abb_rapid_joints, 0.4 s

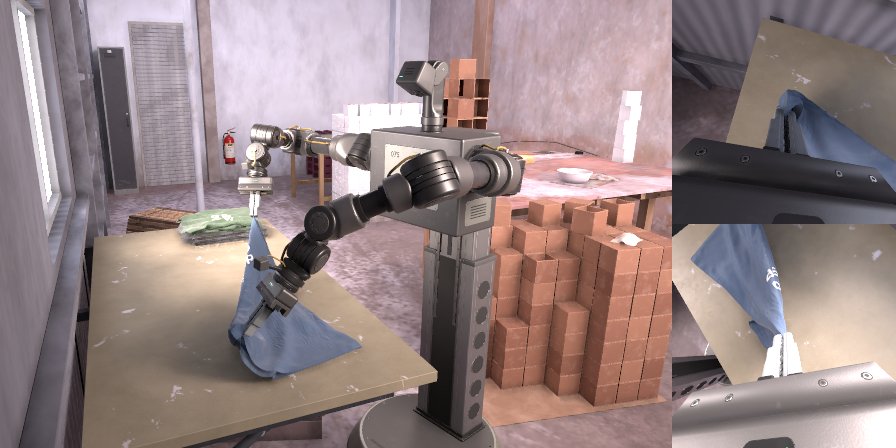R joints 128 92 -115 126 -66 14 -98, 412 -424 1035, 38 43 -82, 75 -66 0, 2. L joints 99 16 -123 78 -33 -17 -43, 747 118 942, 64 -18 -75, -28 -96 0, 4. Torso joints 737. Base. Camera 1244 1032 1467, -60 -75 -27, -78 63 0
T_ROB_R: MoveAbsJ [127.7,92.0,-114.9,126.4,-66.1,13.8,-98.5], vmax, fine, tool0;
T_ROB_R: g_MoveTo 1.8;
T_ROB_L: MoveAbsJ [99.0,15.8,-123.3,78.1,-33.2,-16.7,-43.2], vmax, fine, tool0;
T_ROB_L: g_MoveTo 3.9;
Set_torso [736.9];
Set_base [0.0,0.0,0.0];

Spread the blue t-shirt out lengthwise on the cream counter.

T_ROB_R: MoveAbsJ [127.4,92.3,-114.9,126.4,-66.1,13.7,-98.9], vmax, fine, tool0;
T_ROB_R: g_MoveTo 0.0;
T_ROB_L: MoveAbsJ [92.4,10.7,-124.2,63.6,-27.2,-13.2,-48.7], vmax, fine, tool0;
T_ROB_L: g_MoveTo 0.7;
